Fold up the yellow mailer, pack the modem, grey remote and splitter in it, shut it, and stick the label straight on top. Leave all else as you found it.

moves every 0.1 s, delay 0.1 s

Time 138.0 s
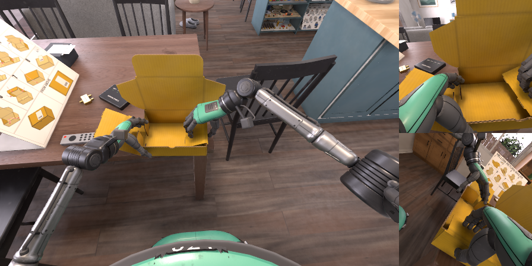C555 R502626335486599496401485495049t515515624i521579626m504580626r488579621l472581609e585580278 L457628332554581522525510404096t515518620i522389621m503385621r488388619l472391599e418598215 E496550

R502513502492499503500t500507499i500496499m500497499r500494500l500495500 Lm506512503
R502513502492499504500i500497500m500498500r500499500l500497500
R502513502493498504500m500498500 Li493495498m506512502
R502510501494499502500t500506499i500497500m500498500r500499500l500498500 Li492495498m506513502
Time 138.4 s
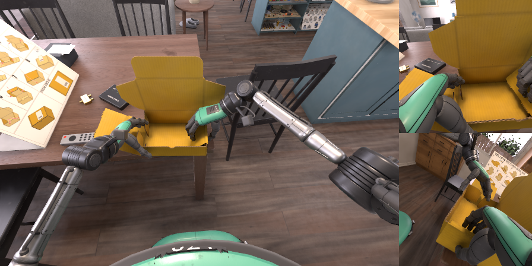C555 R502632335482597483402481495039t515520624i521574625m504576624r488573621l472574609e581581280 L457628332554581522525510404096t515517620i522392622m503387622r488388619l472391599e418598215 E496550

R504505501t500508499i500496500m500497500l500498500 Li492495497m507513502
R504502501498500500500t500508499i500495499m500497500 Li492494497
R505501501t500508499i500494499m500496500r500498500l500498500
R504500501499499501500t500508499i500492499m500495500r500497500l500498500 Li491494496
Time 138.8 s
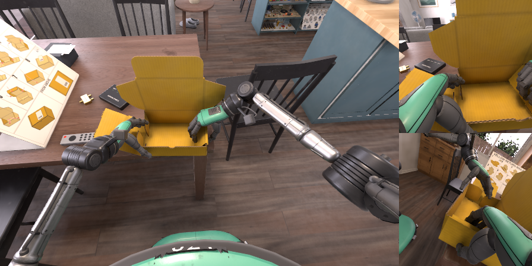C555 R504634335481595477402479495033t515525623i521572625m504573625r488573621l472572609e578581281 L457628332554581522525510404096t515517620i522391622m503388622r488388619l472391599e418598215 E496550

R504499501t500508499i500492499m500495499r500499500l500498500 Li491492495
R503498501499500500500t500509499i500492499m500495499r500498500l500497500 Lm508513502
R503498500498500500500t500510497i499492498m500496499l500496500 Li491493495
R502498500t501510497i499491498m500496499 Li490493495
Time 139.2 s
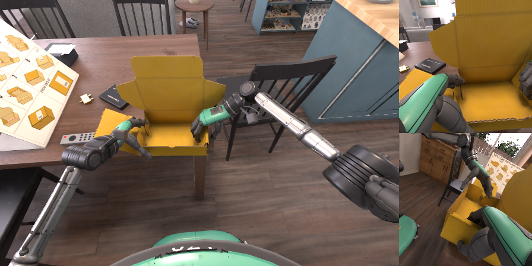C555 R505634336480595476402479495021t515531623i521567625m504568624r488571621l472569609e579581281 L457628332554581522525510404096t515517620i522391622m503388622r488388619l472391599e418598215 E496550

Rt501510497i500490498m500496500r500498500l501497500 Li490492495m508514502
Rt501509498m500497500
Rt501511497i500491498m500497500r500498500l500498500 Lm509514502
Rt501513496i499490497m500496499r500498500l500497500 Li490491495
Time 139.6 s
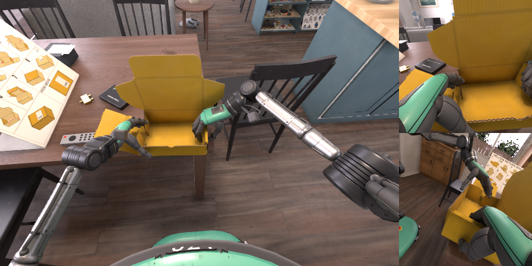C555 R506634335480595474402478495013t515535622i521563624m504564624r488568621l473565609e579581281 L457628332554581523525510404096t515517620i522391621m503387622r488388619l472391599e418598215 E496550

Rt501514495i499489496m500496499r500498500 Lm509515503
Rt501516495i499488496m500496499r500498499l500498500 Lm509516503
Rt501517494m500496499r500497499 Li489491495
Rt502518494i500487496m500495499l500499500
Rt502519492i500486495m501494498l500498500 Lm510517503
